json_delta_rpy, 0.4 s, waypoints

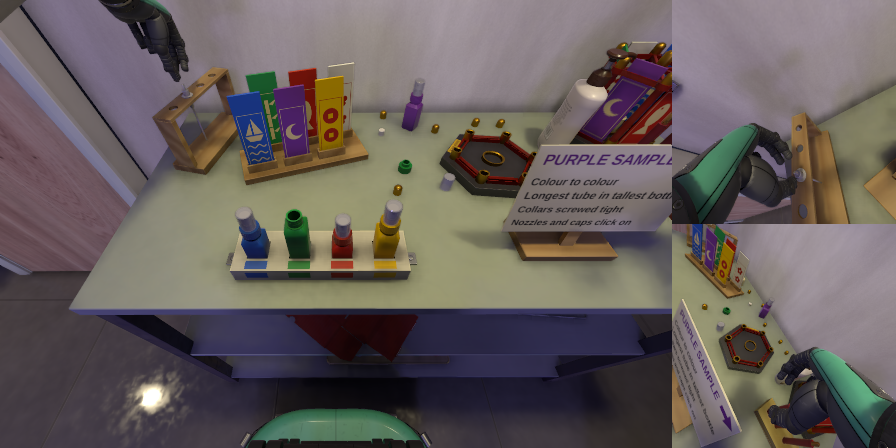R 539 -526 1049, -1 0 -100, 87 49 0, 38, tips 15 20 124, 23 73 125, 6 73 125, -10 40 66, -21 39 60. L 735 311 988, 1 1 -100, -99 -17 -1, 24, tips 15 -27 124, 24 -66 125, 6 -66 125, -10 -40 66, -21 -39 59. Base. Head 0 40. Camera 170 0 1220, 61 0 -79, 0 -100 0

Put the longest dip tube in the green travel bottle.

{"right": {"position": {"x": 0.0, "y": 0.1, "z": -0.1}, "grip": 0.40, "thumb": {"thumb_x": 0.0, "thumb_y": -0.4, "thumb_z": -0.4}, "index": {"index_x": 0.0, "index_y": 0.3, "index_z": -0.3}, "middle": {"middle_x": -0.2, "middle_y": -0.5, "middle_z": -0.1}, "ring": {"ring_x": 0.0, "ring_y": -0.2, "ring_z": 0.0}, "little": {"little_x": 0.3, "little_y": 0.0, "little_z": -0.7}}, "left": {"position": {"x": 0.0, "y": 1.7, "z": -30.6}, "grip": 0.17, "thumb": {"thumb_x": 0.6, "thumb_y": -4.3, "thumb_z": -0.5}, "index": {"index_x": -0.9, "index_y": 1.8, "index_z": -0.5}, "middle": {"middle_x": 0.0, "middle_y": 2.3, "middle_z": -0.5}, "ring": {"ring_x": -0.1, "ring_y": 0.0, "ring_z": -0.2}, "little": {"little_x": 0.5, "little_y": -0.1, "little_z": -0.4}}, "base": {"forward": 0.0, "left": 0.1, "turn_left": 0.0}}
